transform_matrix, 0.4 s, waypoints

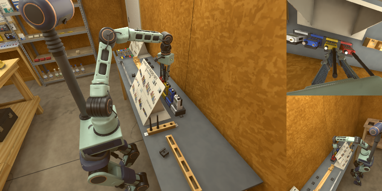R 501 244 1018, 0 1 -100, -47 88 1, 14. Base. Camera 113 -617 1590, 19 77 -61, 95 -30 -9
matrix: -0.884 -0.467 0.001 0.501 -0.467 0.884 0.013 0.244 -0.007 0.011 -1.000 1.018; gripper: 0.014
base: 0.000 0.000 0.000

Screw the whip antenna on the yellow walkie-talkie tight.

matrix: -0.857 -0.515 0.001 0.501 -0.515 0.857 0.013 0.243 -0.007 0.011 -1.000 1.018; gripper: 0.026
